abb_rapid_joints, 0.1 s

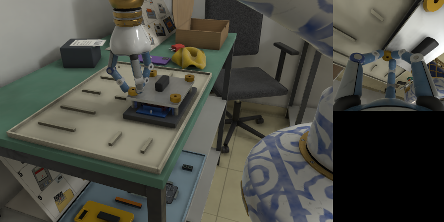R joints -24 63 -83 106 64 76 113, 454 -212 934, -1 -1 -100, -99 16 1, 18, tips 0 -21 145, 14 8 143, -5 14 142. Torso joints 536. Base. Camera 326 355 1208, 8 -86 -51, -100 -9 -1
MoveAbsJ [-24.5,62.6,-82.5,105.6,64.3,76.0,112.9], vmax, fine, tool0;
g_MoveTo 18.3;
Set_thumb [0.0,-20.6,145.3];
Set_index [13.8,7.5,143.0];
Set_middle [-4.8,14.2,141.7];
Set_torso [535.6];
Set_base [0.0,0.0,0.0];

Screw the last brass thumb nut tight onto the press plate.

MoveAbsJ [-24.3,63.1,-82.7,105.6,65.0,76.8,118.6], vmax, fine, tool0;
g_MoveTo 2.6;
Set_thumb [0.0,-9.6,140.3];
Set_index [-7.1,1.5,131.0];
Set_middle [6.2,3.2,133.7];
Set_base [-0.1,0.0,0.0];
